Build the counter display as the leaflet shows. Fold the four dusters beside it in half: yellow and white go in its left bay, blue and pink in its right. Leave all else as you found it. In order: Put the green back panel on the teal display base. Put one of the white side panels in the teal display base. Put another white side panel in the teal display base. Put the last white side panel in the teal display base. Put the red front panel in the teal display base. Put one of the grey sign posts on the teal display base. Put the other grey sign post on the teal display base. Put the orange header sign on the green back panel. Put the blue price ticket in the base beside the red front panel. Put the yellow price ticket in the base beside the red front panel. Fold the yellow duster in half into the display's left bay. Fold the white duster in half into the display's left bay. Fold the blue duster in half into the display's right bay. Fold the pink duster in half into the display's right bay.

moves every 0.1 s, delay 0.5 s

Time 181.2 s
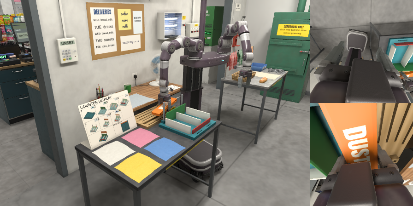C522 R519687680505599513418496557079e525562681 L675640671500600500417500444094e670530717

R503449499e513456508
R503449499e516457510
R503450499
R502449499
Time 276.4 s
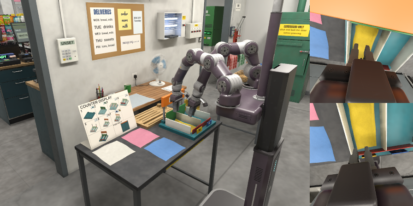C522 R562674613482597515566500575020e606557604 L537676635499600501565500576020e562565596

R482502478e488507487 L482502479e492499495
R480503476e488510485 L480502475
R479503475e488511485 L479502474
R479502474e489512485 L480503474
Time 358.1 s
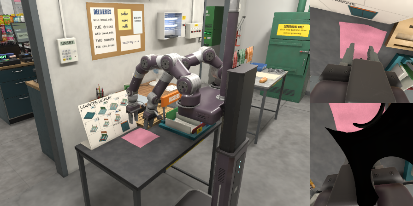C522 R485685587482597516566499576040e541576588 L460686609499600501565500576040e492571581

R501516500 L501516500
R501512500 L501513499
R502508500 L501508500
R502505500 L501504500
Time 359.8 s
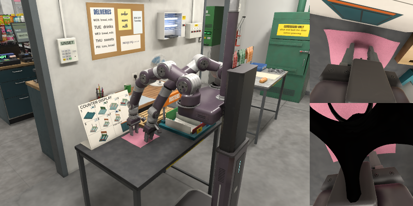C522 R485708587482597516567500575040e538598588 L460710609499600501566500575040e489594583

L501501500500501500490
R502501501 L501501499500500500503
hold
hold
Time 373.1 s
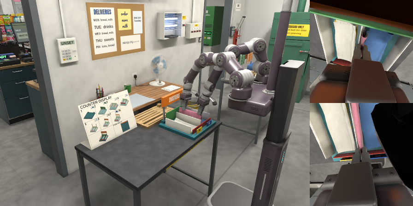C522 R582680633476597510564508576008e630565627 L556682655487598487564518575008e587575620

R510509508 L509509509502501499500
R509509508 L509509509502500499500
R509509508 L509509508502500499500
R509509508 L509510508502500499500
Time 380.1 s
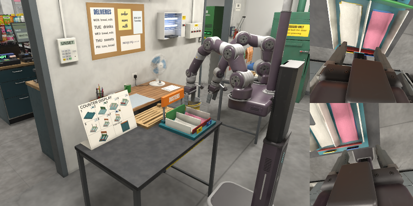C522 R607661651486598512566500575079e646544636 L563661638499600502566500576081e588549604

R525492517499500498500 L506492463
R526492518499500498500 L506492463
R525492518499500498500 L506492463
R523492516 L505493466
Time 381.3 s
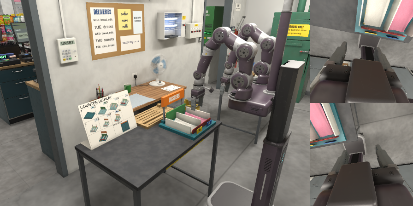C522 R636652671492599507566500576079e660532648 L569653595499600501565500576081e594533577

hold
hold
hold
hold
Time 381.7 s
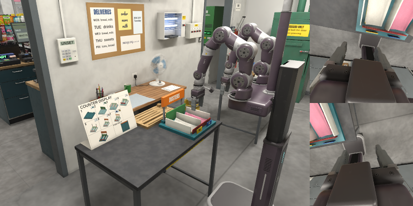C522 R636652671492599507566500575079e661531648 L569652595499600501566500576081e594533576

hold
hold
hold
hold
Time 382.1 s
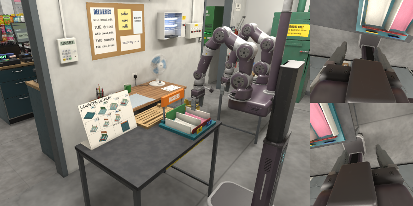C522 R637652671492599507566500575079e661531648 L569652595499600501566500576081e594533576

hold
hold
hold
hold
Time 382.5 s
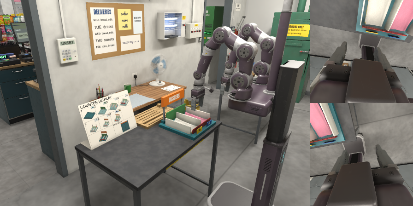C522 R637652671492599507566500575079e661531648 L569652595499600501566500576081e594533576

done
